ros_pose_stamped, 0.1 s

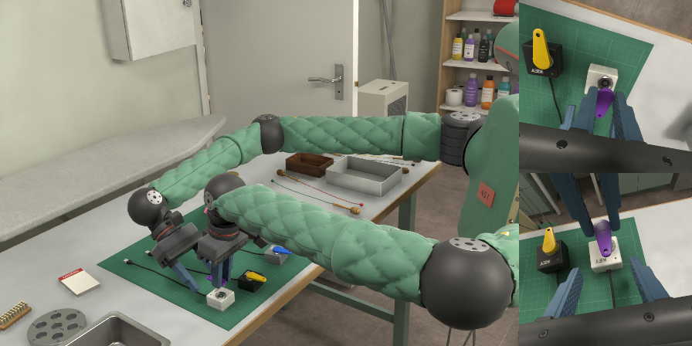R 836 -112 52, -44 60 -67, 81 59 -1, 60. L 808 -63 75, 10 -13 -99, 81 59 0, 21. Camera 998 923 750, -26 -88 -40, -95 31 -6
right_pose: {position: {x: 0.8363, y: -0.1119, z: 0.0518}, orientation: {x: -0.415, y: -0.814, z: -0.182, w: 0.363}}
right_gripper: {position: 0.0599}
left_pose: {position: {x: 0.8085, y: -0.0627, z: 0.0753}, orientation: {x: 0.450, y: 0.889, z: -0.037, w: 0.077}}
left_gripper: {position: 0.0207}

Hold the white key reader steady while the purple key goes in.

right_pose: {position: {x: 0.8363, y: -0.1120, z: 0.0519}, orientation: {x: -0.415, y: -0.814, z: -0.182, w: 0.363}}
left_pose: {position: {x: 0.8081, y: -0.0637, z: 0.0755}, orientation: {x: 0.450, y: 0.889, z: -0.037, w: 0.077}}
left_gripper: {position: 0.0000}
